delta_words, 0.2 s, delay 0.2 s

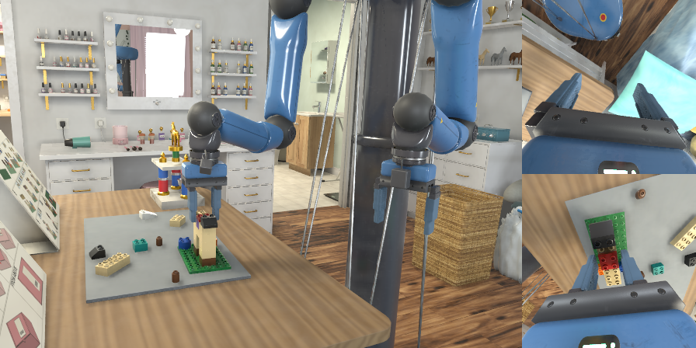R -124 301 963, 0 100 0, -94 0 -35, 43. L 298 269 846, 0 100 0, 77 0 -64, 94. Base. Camera 424, 1 20 98, 100 -3 0

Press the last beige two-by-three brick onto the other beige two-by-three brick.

R left 2 up 16 away 6 tipaway 0 L right 0 B500500500
